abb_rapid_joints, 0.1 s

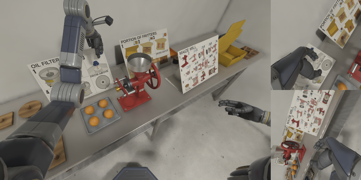R joints 90 50 -61 56 110 -91 21, 421 -448 981, 13 99 -8, 84 -16 -53, 42, tips 15 18 124, 24 75 125, 6 76 125, -10 40 66, -21 39 59. L joints 5 75 -13 56 10 -102 10, 665 195 1126, -15 0 -99, -98 -8 15, 40, tips 15 -19 124, 24 -74 125, 6 -74 125, -10 -40 66, -21 -39 60. Torso joints 620. Base. Head 0 50. Camera 111 -1 1477, 64 0 -77, 0 -100 0
T_ROB_R: MoveAbsJ [90.4,50.5,-60.7,56.5,110.0,-91.4,20.7], vmax, fine, tool0;
T_ROB_R: g_MoveTo 42.5;
T_ROB_R: Set_thumb [14.8,18.0,124.3];
T_ROB_R: Set_index [23.6,75.4,125.2];
T_ROB_R: Set_middle [6.2,75.6,125.0];
T_ROB_R: Set_ring [-9.9,40.1,66.2];
T_ROB_R: Set_little [-21.5,39.5,59.4];
T_ROB_L: MoveAbsJ [5.4,75.1,-13.2,55.6,9.7,-101.6,9.9], vmax, fine, tool0;
T_ROB_L: g_MoveTo 39.8;
T_ROB_L: Set_thumb [15.0,-19.5,124.3];
T_ROB_L: Set_index [23.8,-74.5,125.4];
T_ROB_L: Set_middle [6.1,-74.1,125.3];
T_ROB_L: Set_ring [-9.9,-40.3,65.9];
T_ROB_L: Set_little [-21.5,-38.8,59.5];
Set_torso [620.2];
Set_base [0.0,0.0,0.0];
Set_head [0.1,49.9];

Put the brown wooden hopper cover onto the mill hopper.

T_ROB_R: MoveAbsJ [90.4,50.5,-60.7,56.4,110.0,-91.4,20.7], vmax, fine, tool0;
T_ROB_R: Set_thumb [15.0,18.0,124.3];
T_ROB_R: Set_index [24.4,75.3,125.2];
T_ROB_R: Set_ring [-10.0,40.1,65.6];
T_ROB_R: Set_little [-20.9,39.6,58.9];
T_ROB_L: MoveAbsJ [10.8,70.3,-12.3,61.8,10.0,-102.0,6.1], vmax, fine, tool0;
T_ROB_L: g_MoveTo 40.0;
T_ROB_L: Set_thumb [15.1,-19.3,124.3];
T_ROB_L: Set_index [23.7,-74.6,125.3];
T_ROB_L: Set_middle [6.1,-74.2,125.3];
T_ROB_L: Set_ring [-9.9,-40.2,65.9];
T_ROB_L: Set_little [-20.8,-38.9,58.8];
Set_base [0.1,0.0,0.0];
